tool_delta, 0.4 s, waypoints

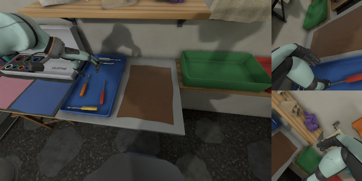R 124 -89 102, 0 100 0, 14 0 99, 81, tips 13 -10 103, 18 89 104, 3 90 105. L -200 287 286, 0 100 0, -89 0 -45, 42, tips 13 -12 105, 18 -67 105, 4 -67 105. Base. Head 9 41. Camera 455, -3 83 55, 100 4 0

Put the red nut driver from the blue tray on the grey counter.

R500500500500500500500 L514502616500501545501t500500500i500499500m500500500 B500500500 E499500
